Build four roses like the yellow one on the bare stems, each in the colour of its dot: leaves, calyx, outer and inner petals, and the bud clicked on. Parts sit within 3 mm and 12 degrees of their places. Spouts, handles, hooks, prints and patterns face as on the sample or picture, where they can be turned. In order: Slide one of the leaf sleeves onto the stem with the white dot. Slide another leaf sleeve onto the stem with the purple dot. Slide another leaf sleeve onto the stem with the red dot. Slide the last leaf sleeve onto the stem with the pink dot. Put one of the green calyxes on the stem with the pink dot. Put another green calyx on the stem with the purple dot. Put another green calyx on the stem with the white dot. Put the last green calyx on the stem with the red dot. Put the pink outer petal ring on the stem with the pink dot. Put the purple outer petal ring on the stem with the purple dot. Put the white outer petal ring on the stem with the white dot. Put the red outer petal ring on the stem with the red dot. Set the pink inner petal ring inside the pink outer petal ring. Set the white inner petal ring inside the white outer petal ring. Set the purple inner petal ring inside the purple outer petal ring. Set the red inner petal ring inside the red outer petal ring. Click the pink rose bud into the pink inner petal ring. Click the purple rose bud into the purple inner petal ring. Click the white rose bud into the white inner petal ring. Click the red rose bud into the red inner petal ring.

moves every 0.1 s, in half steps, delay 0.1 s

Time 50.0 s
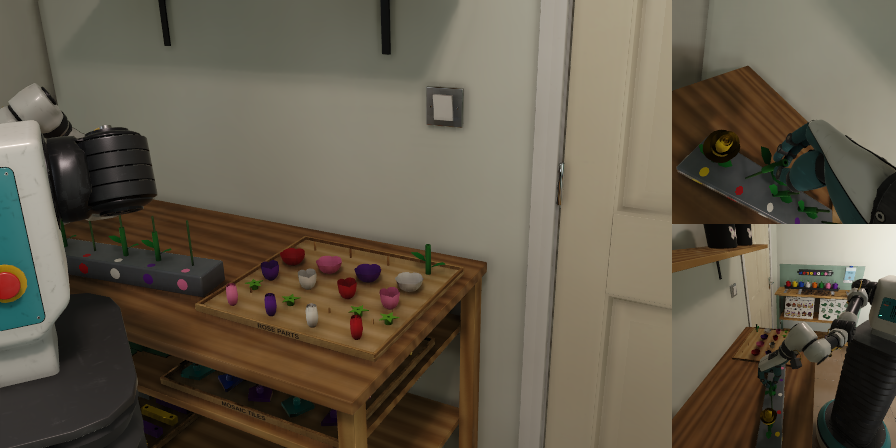C521 R352619634500600500541500591003t514537625i524555625m506556626r490541561l478540555e374594541

R499484496
R499480496
R498484498
R498488498
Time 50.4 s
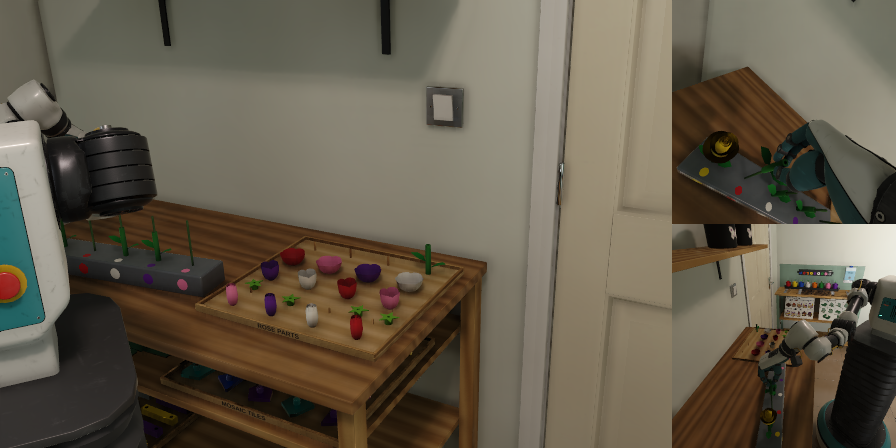C521 R352617634500600500541500591003t514537625i524555625m506556626r490541561l478540555e374593541

hold
R501496496
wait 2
Rt501505499i499498500
hold
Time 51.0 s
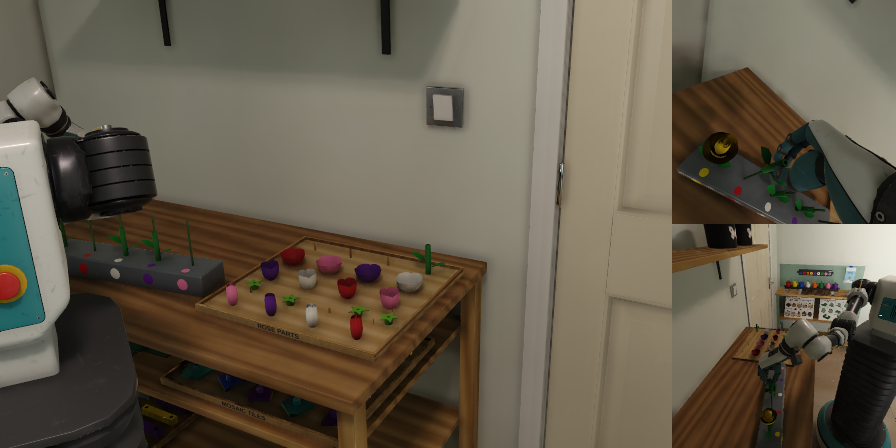C521 R352616634500600500541500591003t514537625i524555625m506556626r490541561l478540555e374593541

hold
hold
hold
R499500496
R499502496
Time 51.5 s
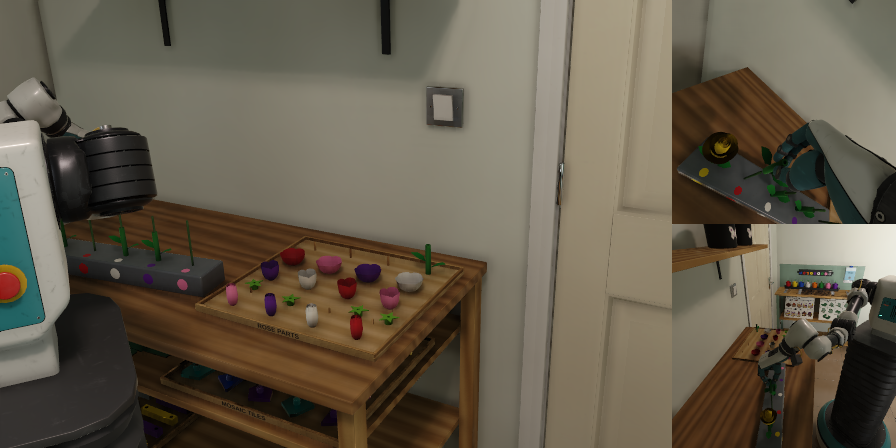C521 R352616634500600500541500591003t515537625i524555626m506556625r490541561l478540555e374593541

R497506495
R499506496
R499508496
R499506496
